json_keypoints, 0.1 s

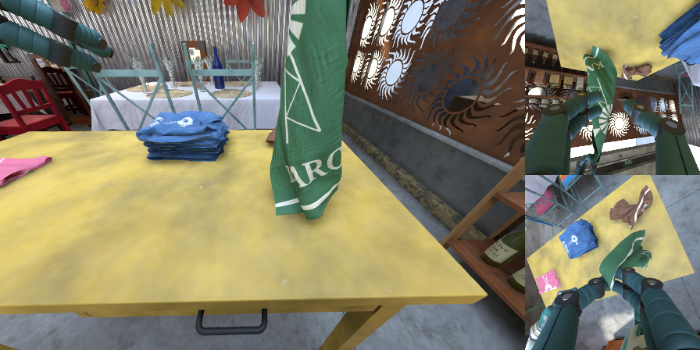R 463 -66 1230, 31 23 -92, -33 -89 -33, 0, tips 0 -8 146, 12 4 147, -12 4 147. L 424 183 1065, 36 -75 -56, 91 41 4, 28, tips 0 23 145, 12 -22 147, -12 -22 147. Base. Head 0 35. Camera 196 0 1059, 82 0 -57, 0 -100 0
{"right": {"points": [425.2, -92.6, 1340.8, 466.0, -56.8, 1233.4, 459.4, -74.5, 1226.8], "thumb": [0.0, -8.4, 145.6], "index": [11.5, 3.7, 147.2], "middle": [-11.5, 4.2, 147.4]}, "left": {"points": [380.9, 272.5, 1131.8, 445.7, 192.4, 1065.8, 401.7, 172.8, 1063.9], "thumb": [0.0, 23.2, 145.3], "index": [11.5, -22.1, 146.5], "middle": [-11.5, -22.2, 146.5]}, "base": [0.0, 0.0, 0.000], "head": [0.000, 0.612]}

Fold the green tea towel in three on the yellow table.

{"right": {"points": [424.9, -84.6, 1371.8, 470.1, -46.2, 1267.0, 463.2, -63.4, 1259.6], "thumb": [0.0, 18.2, 130.4], "index": [11.5, -18.1, 135.5], "middle": [-11.5, -17.7, 135.1]}, "left": {"points": [374.2, 274.5, 1128.1, 443.8, 189.6, 1074.1, 400.6, 168.6, 1072.9], "thumb": [0.0, 23.3, 145.3], "index": [11.5, -22.4, 146.5], "middle": [-11.5, -22.3, 146.5]}, "base": [0.0, 0.1, 0.000], "head": [0.000, 0.610]}
